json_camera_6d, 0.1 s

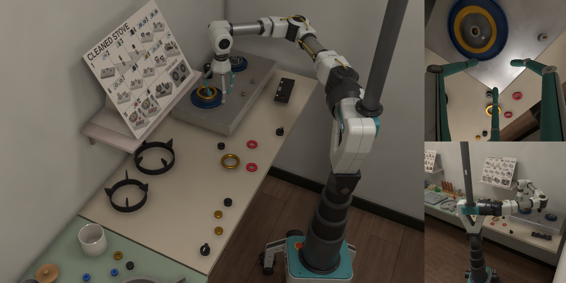R 36 -201 2034, 0 71 70, 94 23 -23, 81, tips 0 -49 199, 39 22 199, -41 24 200. Base. Camera 1434, 0 -71 -70
{"arm": {"position": [0.036, -0.201, 2.034], "rotation": [0.328, -0.665, 0.671, 0.945, 0.234, -0.231], "gripper": 0.081, "thumb": [0.000, -0.049, 0.199], "index": [0.039, 0.022, 0.199], "middle": [-0.041, 0.024, 0.200]}, "base": [0.000, 0.000, 0.000]}

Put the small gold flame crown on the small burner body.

{"arm": {"position": [0.065, -0.149, 2.000], "rotation": [0.328, -0.665, 0.671, 0.945, 0.228, -0.236], "gripper": 0.097, "thumb": [0.000, -0.055, 0.200], "index": [0.047, 0.028, 0.200], "middle": [-0.048, 0.028, 0.200]}, "base": [0.000, 0.000, 0.000]}
